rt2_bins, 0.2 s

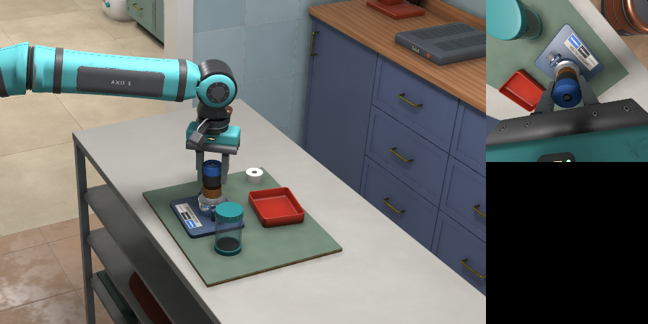R 742 16 112, 0 0 -100, -95 31 0, 41. Camera 537 -1515 1024, 15 86 -49, 99 -15 4

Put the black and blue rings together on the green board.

0 128 128 155 128 128 128 168
